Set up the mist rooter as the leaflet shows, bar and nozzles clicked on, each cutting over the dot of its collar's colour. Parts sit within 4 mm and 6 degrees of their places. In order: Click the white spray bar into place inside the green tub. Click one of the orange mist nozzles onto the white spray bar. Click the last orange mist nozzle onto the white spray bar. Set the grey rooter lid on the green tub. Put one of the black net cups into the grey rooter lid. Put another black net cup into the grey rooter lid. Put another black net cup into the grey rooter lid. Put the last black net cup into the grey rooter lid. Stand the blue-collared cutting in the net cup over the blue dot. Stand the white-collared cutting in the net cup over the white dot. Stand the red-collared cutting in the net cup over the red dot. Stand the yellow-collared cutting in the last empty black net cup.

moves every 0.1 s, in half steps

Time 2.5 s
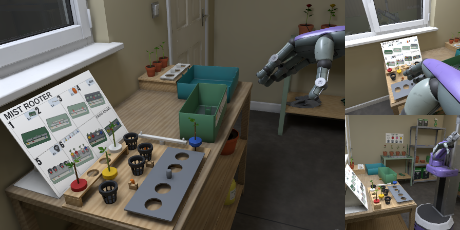C527 R546551377442573463446500584093t515490622i521603619m504605623r487605619l472601598e607530390

R501498502
hold
Ri501500500r500493502l500498501
Ri502500500m501500500r500464501l501481507
Rm502500500r501442485l504457503
Rm502500500r503439464l509439482
Ri501500500r504461461l509451468
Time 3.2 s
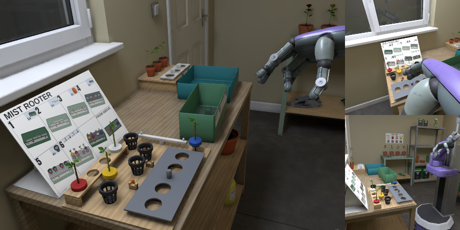C527 R546551377442573463446500584093t515490622i523603619m506605623r488548608l475559602e607530390

Rr503483472l507474470
Rl503493484
Rr500498494
R493506514501504497500t500504500i500497501m500496500l501499497
R481516530503508497500t500507500i500494502m500493500r500500498
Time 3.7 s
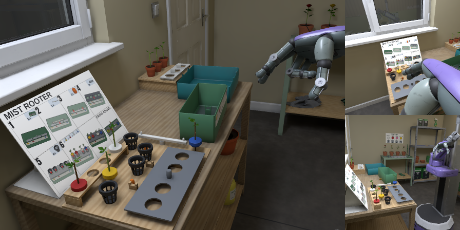C527 R546551378442573464447500585093t515491622i524603619m506604623r491531579l481533572e606530390

R463528551506514493500t500510500i500491503m500490500
R453538571508520488500t500511500i500492502m500489500
R447546582507522486500t500511500i500491502m500489500
R447548587507524486500t500511500i500491501m500489500
R447548589509524485500t500510500i500490501m500489500
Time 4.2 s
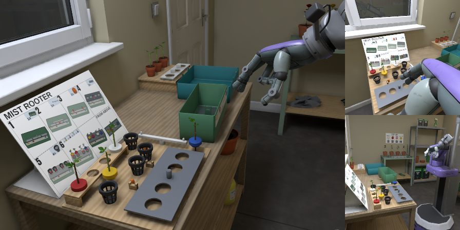C527 R534562396445580477461500592067t515507622i524589623m506588623r491531578l481532571e593535397

R449546588508524483500t500507500i500489500m500489500
R449548588507524482500t500506500i500489500m500489500
R449548588505524482500t500505500i500489500m500489500
R450550590505524482500t500506500i500489500m500489500
R450550590504524483500t500507500i500494500m500495500
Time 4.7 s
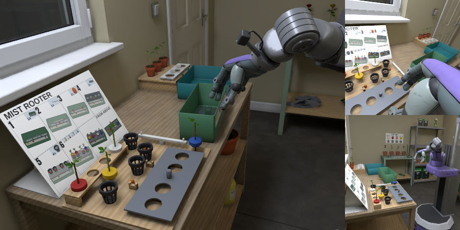C527 R521575419455589492481500598040t515517622i524572623m506571623r491531578l481532571e574541407

R450550590503524481500t500507500i500495500m500495500
R450552590503524481500t500507500i500496500
R450552590501522482500t500504500i500497500
R450552590501522482500t500505500
R452552589499522483500t500504499i500498500m500498499
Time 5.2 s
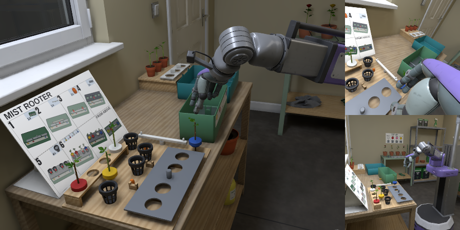C527 R509589441470595500501500600026t515525622i524566623m506566623r491531578l481532571e551549421

R452554589499520483500t500510497i499495499m500496498r500499497l501500498
R452556589497518484500t500502500i500501500m500501500r500500499l501500500
R451554587498518486500i500502500
R451554587498518486500r500500501
R453554586499518487500
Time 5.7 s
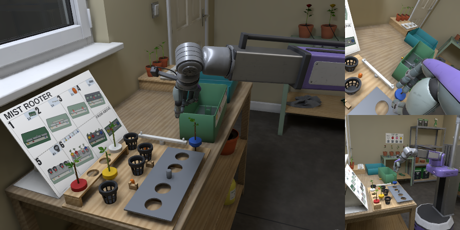C527 R497604464484599501518502598022t515529622i524566623m506566623r491531578l482532570e528558438

R455556587499516487500
R455556587499514487500
R455558587498514490500
R459560586498514490500
R465562583498512490500
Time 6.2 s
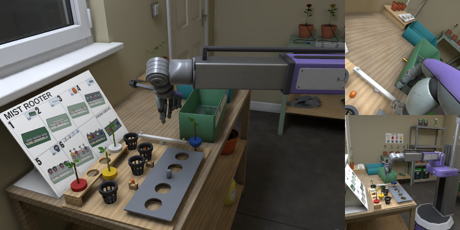C527 R485620487496600501531501595022t515529622i524567623m506566623r491531578l482532570e508571458

R470562576499510492500
R481558556500508496500
R492548526
R501534506500502500500
hold
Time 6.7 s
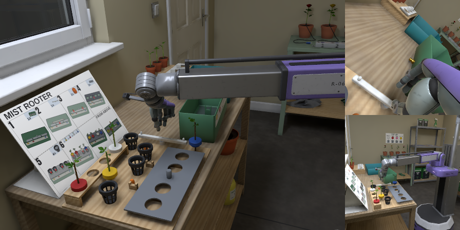C527 R481634498500600500537500593022t515529622i524567623m506567623r491531578l482532570e499583469

R503500501
hold
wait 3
R503496503
R505496502
hold
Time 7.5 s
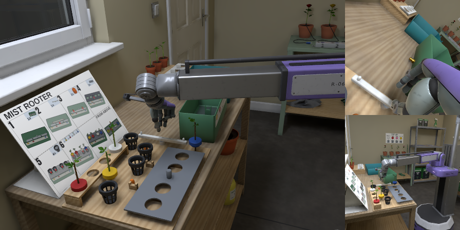C527 R481634498500600500537500593022t515529622i524567623m506567623r491531578l482532570e499583469

hold
R503500501
R504516498
R505532496
R504540494
R503538497
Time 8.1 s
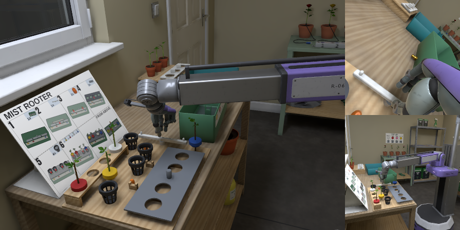C527 R481640497500600500537500593022t515529622i524567623m506567623r491531578l482532570e500588468

R503534501
R503526501
R503514501
hold
hold
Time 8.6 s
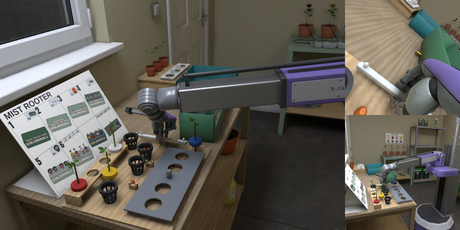C527 R481646497500600500537500593022t515529622i524567623m506567623r491531578l482532570e500594468

hold
Rt500505500i500497500m500497500
Rt500506500i500495500m500495500
Rt500506500
Rt500505500i500495499m500495500
Rt500504500i500496499m500495500
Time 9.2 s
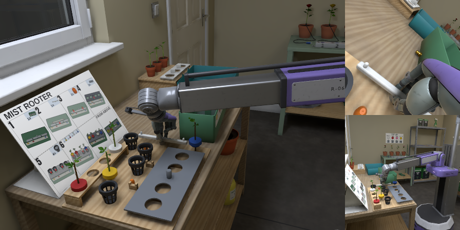C527 R481646497500600500537500593012t515535623i524561623m506561623r491531578l482532570e500593468

Rt500501499i500499500m500499500
Rt500507497i499498500m500498498r500500498l501500499
Rt501513494i499495499m500495497r500499496l501499497
Rt501516493i499493498m500493496l502499496
Rt502514494r500499496l502499496
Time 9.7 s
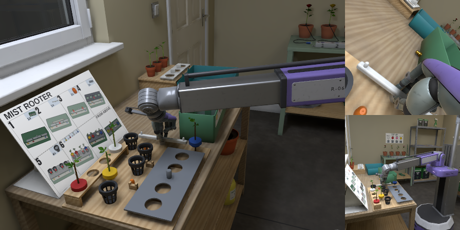C527 R481646497500600500537500593009t515537621i524561623m506561623r492530575l483531567e500594468

Rt501513495i499492498m500492497r500499496l502500496
Rr500499496l501499496
Rm499492497r500499496l501499496
Rr500499496l501499496
Rr500499496
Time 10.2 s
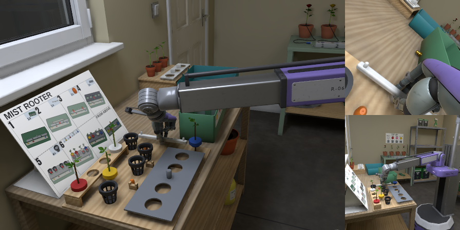C527 R481646497500600500537500593009t515537621i524561623m506561623r492529570l484530561e500594468

R503494501t502513495r500499496
R503476501r500499496l500501499
R503454501500496500500
R506436504501486502500
R507424506501476502500r500500497l500501499
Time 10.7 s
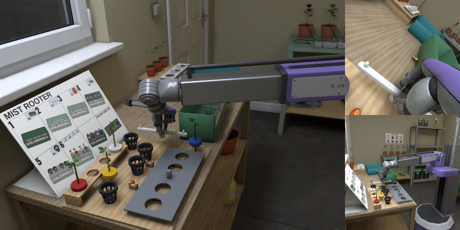C527 R482637498500600500531500595009t516537621i524561623m506561623r492528567l483530558e501587468

R510414509500468500500
R510410509500464500500
R513412510501462502500
R516416512501462502500
R521424517503462501500t501513495r500501498
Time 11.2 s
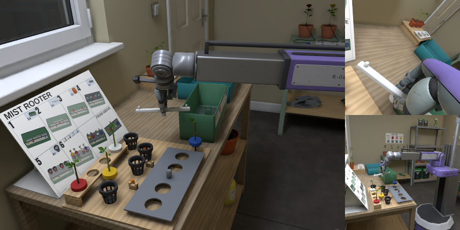C527 R484615500499600500499500600009t516537621i524561623m506561623r492528565l483531557e513568469

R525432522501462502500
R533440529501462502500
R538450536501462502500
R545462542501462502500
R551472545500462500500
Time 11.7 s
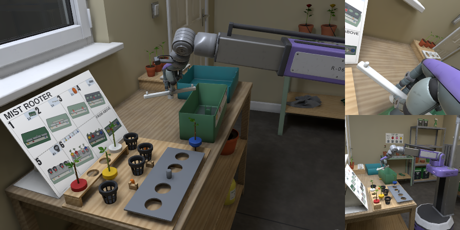C527 R493603508499600501465499594009t516537621i524561623m506561623r492529564l483531557e529557477

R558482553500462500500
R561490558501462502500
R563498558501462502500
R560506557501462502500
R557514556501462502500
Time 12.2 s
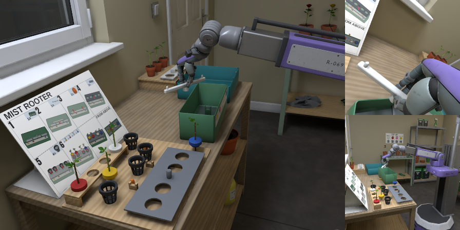C527 R508602522498600501435498576009t516537621i524561623m506561623r492529564l483531557e551557493

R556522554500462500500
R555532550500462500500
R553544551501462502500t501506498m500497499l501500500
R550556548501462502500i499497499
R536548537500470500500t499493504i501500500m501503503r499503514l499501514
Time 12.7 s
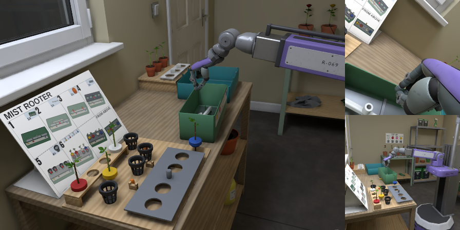C527 R521613535497600500414497550000t516546618i523556621m506554620r493529564l483531557e568565509

R519526518500484500500t499496504i501499500m501501503
Ri501501500m500500502l499502512
Rt500502501i500499500m500496501
R502498499500500500500t500498500i499500500m500499500
R502504486504496498500t500494500i500503501m500504500
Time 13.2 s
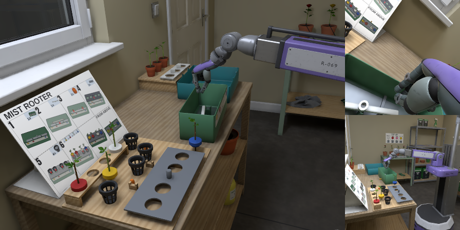C527 R522615536497600500411497546000t515542622i523555621m506554623r492532578l482532570e571568513

R500512465509490496500t500490500i500507502m500509500
R499522448516482491500t500489500i500510502m500511500
R496528441521478488500t500491500i500508501m500509500
R492534438524474485500i500505500
R491538436524474485500i500502500
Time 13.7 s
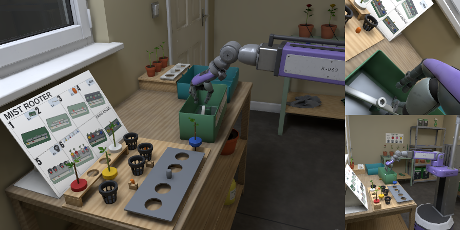C527 R521622523505598517405500530022t515529622i524566623m506567623r492532578l482532571e569573500

R493542444523476488500
R496544456519480489500
R501546478512486493500
R503546497
R503532503
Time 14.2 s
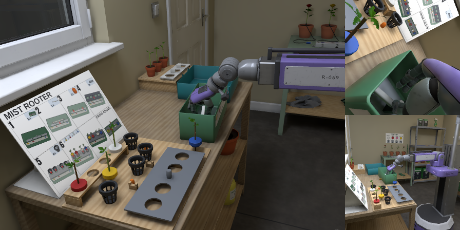C527 R520634516509595530402504518023t515529622i524567623m506567623r492532578l482532571e567582490

R502514504
hold
hold
R503512503
R503526507
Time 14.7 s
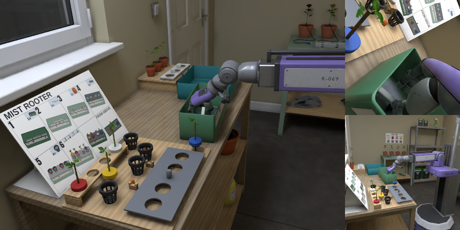C527 R521637516509595529402504518023t515529622i524567623m506567623r492532578l482532571e567584491

R505536511
R505536511
R504528509
R503520507
R503510503
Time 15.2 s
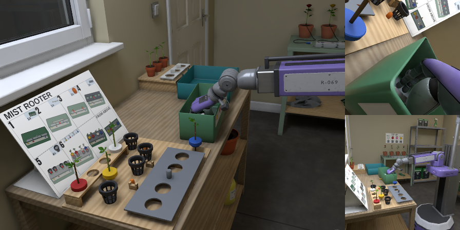C527 R521644519509595529402504518023t515529622i524567623m506567623r492532578l482532571e568591493

R503504501
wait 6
R500500500
hold
hold
hold
Rt500504500i500495500m500496500
Rt500506500i500494499m500495500
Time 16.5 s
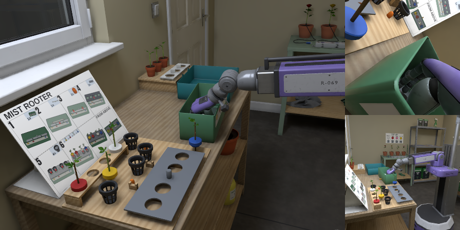C527 R521645518509595529402504518019t515530622i524564623m506565623r492532578l482532571e567592493

Ri500494499m500495500
Rt500505500i500496499m500494500
Rt500502500m500495500
Rt500499500i500503501m500494500
Rt500505497i500501500m500498498r500499499l501500500
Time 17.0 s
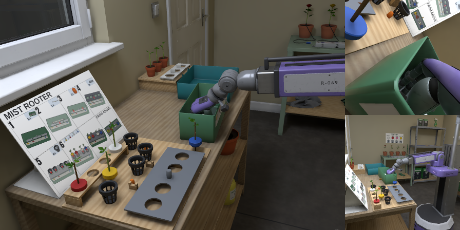C527 R521645518509595529402504518013t515533623i524562623m507560624r492532578l482532571e567592493

Rt501512496i499498500m499495497r500499496l501499497
R503498501t502517494i499494499m499493496l502499496
Rt502514495r500499496
Rt501513495i499493498m500490496r500499496l502499496
Rr500499496l501499496
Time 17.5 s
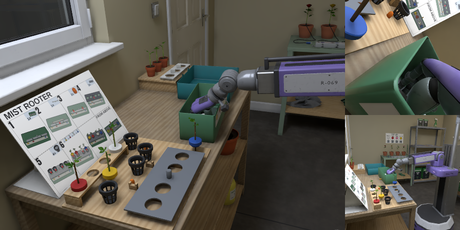C527 R521645519509595529402504518009t515536621i523561623m506560623r492530574l483531565e567592493

Rr500499496l501499496
Rr500499496l501499496
Ri499494499r500499496l501500497
R503496501r500499496l501500497
R503484503r500499496
R503470507
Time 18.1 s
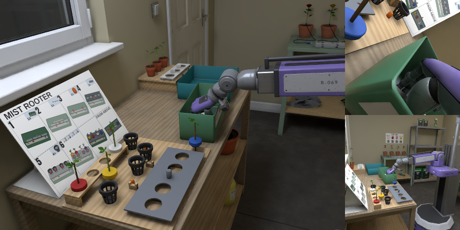C527 R521644519509595529402504518009t515536622i523560622m507560623r492528568l484530559e568591493

R504456509502498499500r500500496l500501499
R507444510505496496500
R507424512509492492500
R508402514513490490500
R510390517515488489500t501514495r500500497l500501500
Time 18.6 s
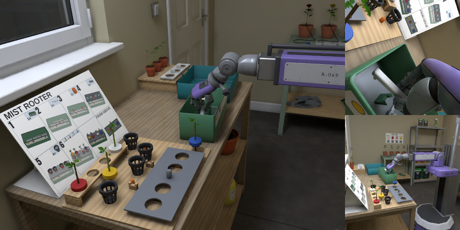C527 R522627522512593535401508513009t515536622i523560622m507559623r492528565l483531557e568577494

R512392517516486486500
R512422517516484482500
R509452516518480477500
R506480513520478471500
R505490511520478471500
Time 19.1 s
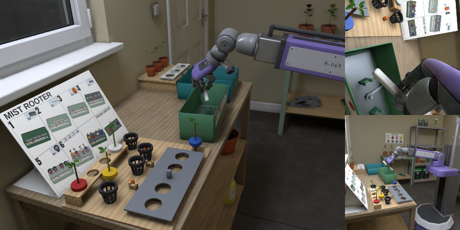C527 R525609526520584551403524500009t515535622i523560622m507559623r492528564l483532556e564563494

R506496508518478472500
R508500509518478472500
R508504509519478474500
R507506510519478474500
R507506510520478471500
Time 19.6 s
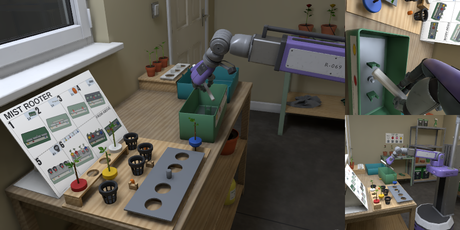C527 R527609529527568569413548487009t515535622i523560622m507559623r492528564l483532556e559563492

R507506510520480471500
R508506509519480474500
R508508509518478472500
R508506509516480471500
R507506510515482469500
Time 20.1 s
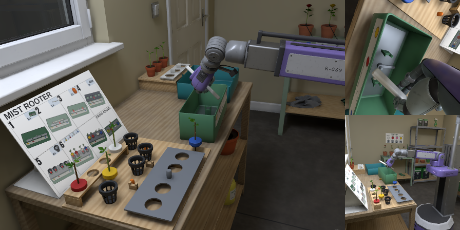C527 R528611532527548583431570482009t515536622i523560622m507559623r492528564l483532556e555567489

R509506511511484467500
R508506509511484465500
R507506510511486465500
R507506510509486466500
R507506510509486466500
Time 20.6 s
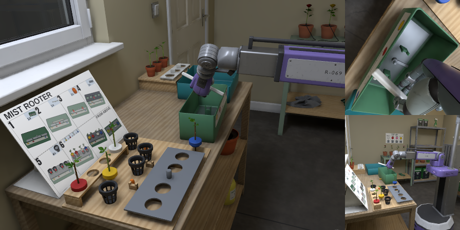C527 R530612535527531591459589482009t515535622i523560622m507559623r492528564l483532556e549572488

R508506508509486466500
R508506508510488463500
R508508508510488463500
R505510507509488466500
R505514507507488471500
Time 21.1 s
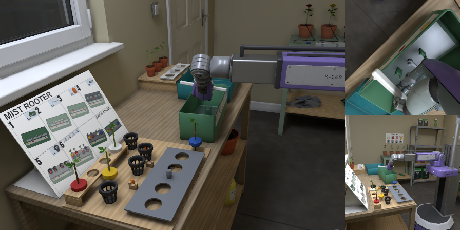C527 R531614537523515596491599486009t515535622i523560622m507559623r492528564l483532556e543578487

R505526507505492482500
R505536507
R504526505
hold
hold
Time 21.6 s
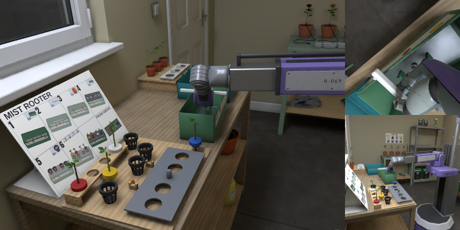C527 R532620538521511597500599489009t515535622i523560622m507559623r492528564l483532556e542585487

hold
R504508500502500499500
R504516500506500499500
R502520499
R502514499
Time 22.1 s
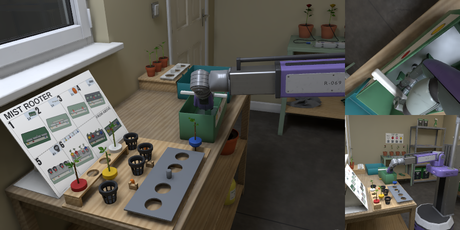C527 R532623538521508597500600491009t515535622i523560622m507559623r492528564l483532556e542588486

R503508501
hold
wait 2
Rt500507498i500498500m499495498
Rt500500499i500499500m500499500r500500501
Rt500499500i500501500m500501500r500500501
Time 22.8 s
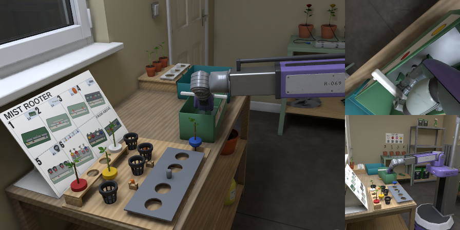C527 R532624538521509597500600491010t515534622i523560622m506560623r492528564l483532557e542589486

Rr500500499
Rt501500500i500502500m500501500r500500499
Rt500499500m500502500r499500500
Rt500495499i500505500m500506499r500500501l500500501
Rt500494500i500506500m500507499r500500505l500500506
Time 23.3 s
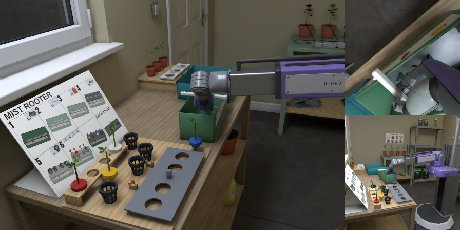C527 R532624538521509597500600491016t515532622i523563623m507563623r492528565l483532557e542589486

Rt500495500r499502509l500500509
Rl500500510
Rr499501505l500501505
Rr500501503
Rr500501503l500501502
hold
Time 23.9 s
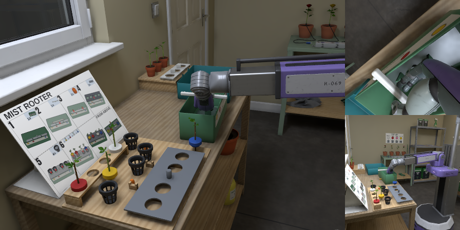C527 R532624538521509597500600491026t515527622i523568623m507568622r491531577l482532568e542589486

Rl500500504
Rr500500501
Rl500500502
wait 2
R497498479
R493496459501500502500
R492494458499504512500
